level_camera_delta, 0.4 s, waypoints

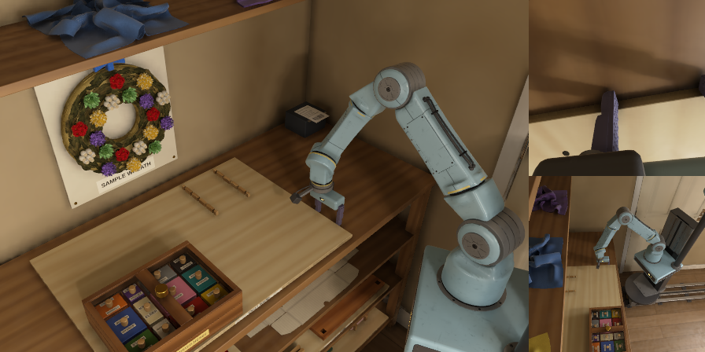R 172 1000 1148, 2 100 0, 68 -1 -73, 72. Camera 1015, 0 60 80, 100 0 0

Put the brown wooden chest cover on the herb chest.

R489500494499499501500
